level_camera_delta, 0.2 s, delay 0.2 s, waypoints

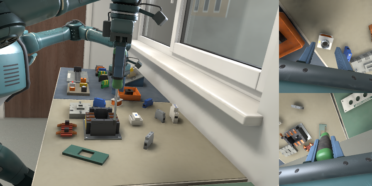R -35 131 591, 0 100 1, 2 1 -100, 29. L -59 331 1076, 1 100 0, -47 0 -88, 52. Base. Camera 402, 4 29 96, 99 -12 0

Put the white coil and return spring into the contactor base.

R500500500500500500471 L500527501500500500500 B500500500
